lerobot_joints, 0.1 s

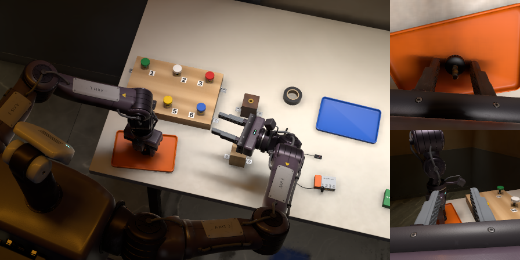R joints 63 57 -86 65 -18 82 -132, 550 -231 1025, 0 100 -1, 100 0 0, 45. L joints 83 2 -115 71 -64 1 160, 480 -16 818, 0 0 -100, 0 -100 0, 45. Torso joints 775. Camera -323 -490 2667, 44 17 -88, 39 -92 2
{"right_j1.pos": 62.8, "right_j2.pos": 57.4, "right_j3.pos": -86.1, "right_j4.pos": 65.3, "right_j5.pos": -17.9, "right_j6.pos": 81.7, "right_j7.pos": -132.0, "right_grip.pos": 41, "left_j1.pos": 82.7, "left_j2.pos": 2.5, "left_j3.pos": -114.7, "left_j4.pos": 71.1, "left_j5.pos": -63.9, "left_j6.pos": 0.8, "left_j7.pos": 160.4, "left_grip.pos": 41, "t1.pos": 774.7}

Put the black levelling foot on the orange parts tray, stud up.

{"right_j1.pos": 62.8, "right_j2.pos": 57.4, "right_j3.pos": -86.1, "right_j4.pos": 65.3, "right_j5.pos": -17.9, "right_j6.pos": 81.7, "right_j7.pos": -132.0, "right_grip.pos": 41, "left_j1.pos": 84.1, "left_j2.pos": 3.3, "left_j3.pos": -113.6, "left_j4.pos": 72.8, "left_j5.pos": -65.3, "left_j6.pos": 1.0, "left_j7.pos": 160.9, "left_grip.pos": 41, "t1.pos": 774.9}
